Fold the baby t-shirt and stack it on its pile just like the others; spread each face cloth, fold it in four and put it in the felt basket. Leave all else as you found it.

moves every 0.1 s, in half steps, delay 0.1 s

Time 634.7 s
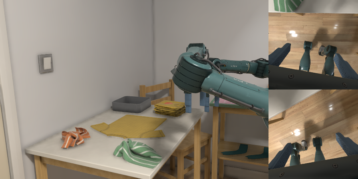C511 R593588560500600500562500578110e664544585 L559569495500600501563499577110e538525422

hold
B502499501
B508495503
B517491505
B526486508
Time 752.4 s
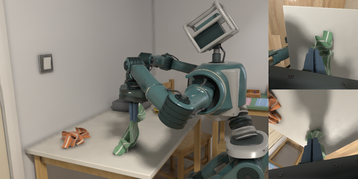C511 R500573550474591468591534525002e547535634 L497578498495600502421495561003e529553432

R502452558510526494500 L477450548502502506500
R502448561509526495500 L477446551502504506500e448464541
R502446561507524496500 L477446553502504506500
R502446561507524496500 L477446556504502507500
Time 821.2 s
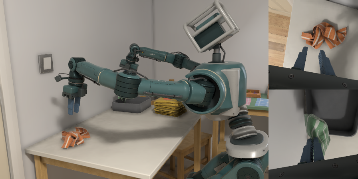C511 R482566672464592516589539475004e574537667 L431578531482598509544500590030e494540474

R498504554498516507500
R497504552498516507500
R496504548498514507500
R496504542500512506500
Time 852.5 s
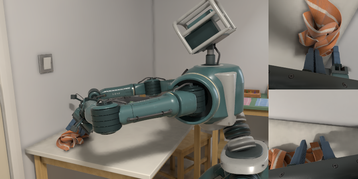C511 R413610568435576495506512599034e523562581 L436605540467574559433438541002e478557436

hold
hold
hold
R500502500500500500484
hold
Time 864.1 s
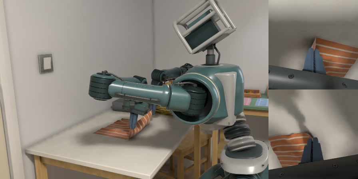C511 R524604595484598508588518456002e582553647 L498604542485598509412482544002e472540471

R528526487496500495500 L528526487496500495500
R527524488 L525526487
R522522489499500496500 L522522489499500496500
R521522490499500496500 L521520490499500496500
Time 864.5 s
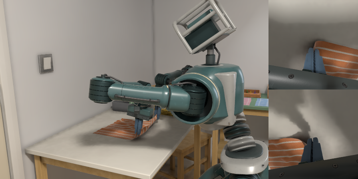C511 R529610592487599506589514456002e584556648 L503610540487599507412485545002e471543472

R519518489497500497500 L521518490499500496500
R518516490497500497500 L518516493
L512510495499500498500
R504504499
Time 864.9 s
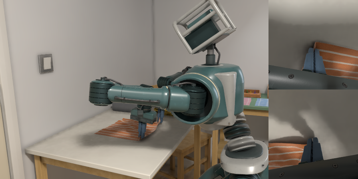C511 R532613590489599505589512456002e584557648 L507613538489599506411487545002e471545473

R500500500
hold
hold
hold
R501500502500500500506 L500500500500500500510
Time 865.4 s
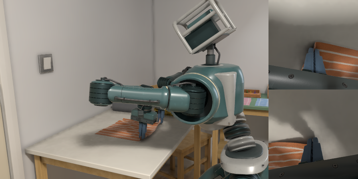C511 R533613590489599505589512456002e584557648 L507613538489599506411488545002e471545473

R503500500500500500510
R504500502
R506500500500500500506 L502498499500500500507
R507498502 L503498497
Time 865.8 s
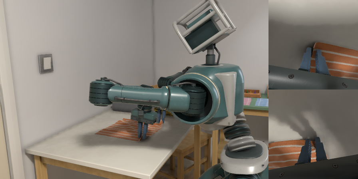C511 R533613590489599505589512456016e585557648 L507613538489599506411488545016e471545473

R510498502 L505498496499498498500
R516498500499500496500e506490500 L509498495497500497500
R520498499498500491504 L515496493496500493503
R523498499497500490500 L516496491496500493500
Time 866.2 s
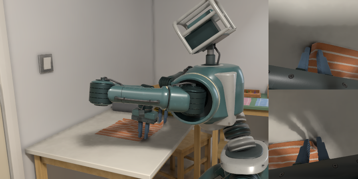C511 R536613591492600504589509456022e587556648 L509612537492600504411491545022e471545473

R520496499495500491500 L515494493496500493500
R511484501 L509484495498500494500
R500470503499500498504 L499470498499500498504
R493458504500500500500 L491460502
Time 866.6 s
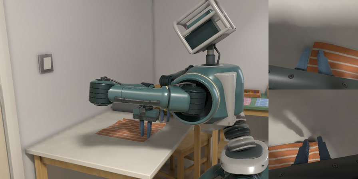C511 R539610591496600502589505455026e589555648 L511610535496600502411495545025e471545472

R488456507501500502500 L485458507500500500500
R478466511 L476468512e503482495
R468480514 L468480514499500498500e502484493
R454486520499502498500 L451488520
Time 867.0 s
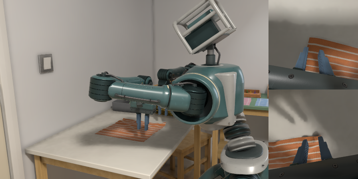C511 R535602592495600503589506456026e588552648 L507602537495600502411495545026e472541471

R441488526 L438490529499502498503
R429490531 L425492535
R425492532 L420494536
R425494532500502500500 L420496536
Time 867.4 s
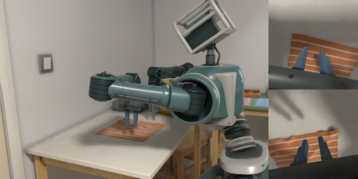C511 R522600598496600502589504455026e582551647 L493600544497600502411496546029e472540471

R429498531e460494487 L426498533500502500500
R435500529499502498500e463492487 L432500531499502498500
R441500526 L438502529499502498500
R445504525500502500500 L443506525
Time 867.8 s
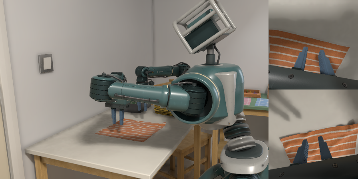C511 R507599605497600501588503453026e574550645 L477599552498600501411498546029e472542475

R447508524502502499500 L443510525500502500500
R448512523500502497500 L445514525499502498500
R451512523499502498500 L450516524499502498500
R456512519 L456518522
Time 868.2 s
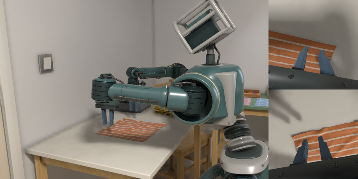C511 R496601610499600501588501452026e566551642 L465602557499600500412499548029e472544481

R462514517500502500500 L460516518500502500500
R468514514 L466516516
R472514513500502500500 L473518512500502500500
R476514509 L479518510
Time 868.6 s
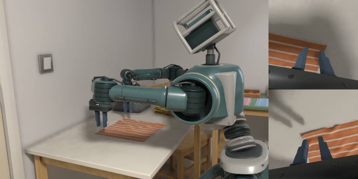C511 R488604614500600501587501451026e560552639 L457605561500600500413500549029e473547487

R482516507 L484518509
R487516506500500500500 L486520509500500500500
R488516505 L490520506
R493510504 L495512504
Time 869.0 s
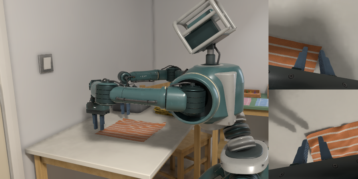C511 R484607615500600500587500451026e557554637 L454609563500600500413500549029e474550490

hold
hold
hold
R500508497 L500506500
R499520496 L500514503
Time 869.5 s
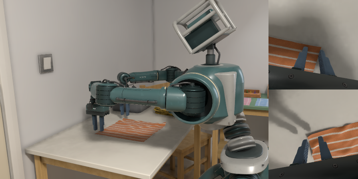C511 R484608616500600500587500451026e557554636 L454610564500600500413500549029e474550491

R499528496 L501520504
R499530496 L501520504
R500526497 L501516504
R500518497 L501514504
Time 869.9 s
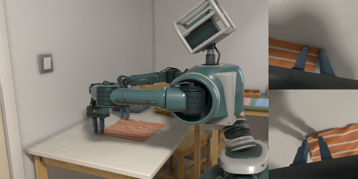C511 R484613615500600500587500451026e556557636 L454614564500600500413500549029e474552492

R499512498 L501512502500500500497
R499510498
R500510500 L501510502
L501508502
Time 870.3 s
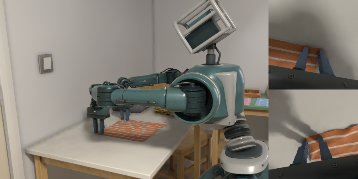C511 R483615614499600501587501451026e556558636 L454615565499600500413499549026e474553492

R500508500
hold
R500506500500500500497 L502506499499500498497
R502506499500500500509 L504506499499500498496
R503506497500500500505 L504506499
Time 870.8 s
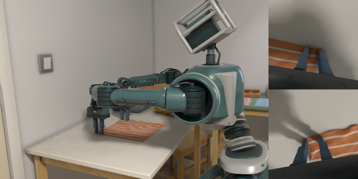C511 R484615614500600501587501451023e556558636 L454615565500600500413500549022e474553492

R504506499 L506506498
R506506498499500498504 L505506496500500500497
L505506496
R504506499500500500497 L505506496499500498496
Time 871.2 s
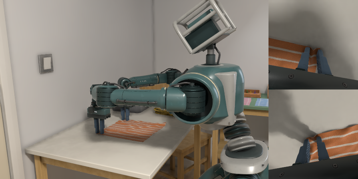C511 R484615614499600500587501451019e557558636 L455615564499600500413499549019e474553492

R506506498
R506508498499500498497 L503506497499500498497
L506506498
R504506499499500498494 L506506498500500500494
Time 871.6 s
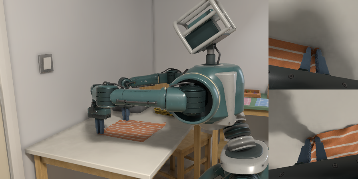C511 R485615613499600500587501451013e557558637 L455615564500600500413500549012e474553491

R506506498502500499494 L505508496500500500494
R504508499 L503506497
R503508500499500498495 L502506496499500498495
R503506500
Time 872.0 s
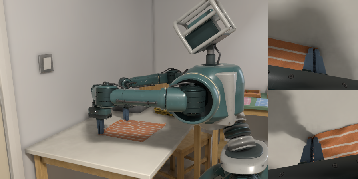C511 R485615613499600501587501450004e557558637 L456615564499600500413499549003e474552490

hold
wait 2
R506496498 L503498497
R507486496500500500500 L507488496500500500500
R509476495501500502500 L510478497
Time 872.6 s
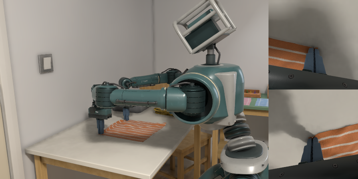C511 R486615613500600500587500450002e558558637 L456614563500600500413500549002e473552490

R510470494 L512472495501500502500
R513470494 L512474493501500502500
R515472493501500502500 L514474491501500502500
R516472491 L516472491501500502500
